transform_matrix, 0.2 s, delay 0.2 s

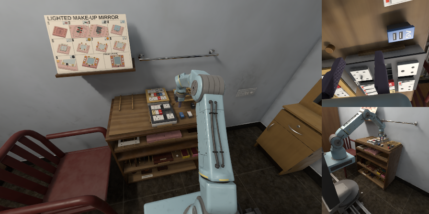R 680 -89 874, 0 0 -100, -100 -2 0, 53. Base. Head -11 40. Camera 24 169 1436, 76 -14 -64, -19 -98 0
matrix: 0.016 -1.000 0.002 0.680 -1.000 -0.016 0.000 -0.089 0.000 -0.002 -1.000 0.874; gripper: 0.053
base: 0.000 0.000 0.000
head: -0.186 0.694

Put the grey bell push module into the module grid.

matrix: 0.015 -1.000 0.002 0.692 -1.000 -0.015 -0.001 -0.190 0.001 -0.002 -1.000 0.867
head: -0.189 0.694
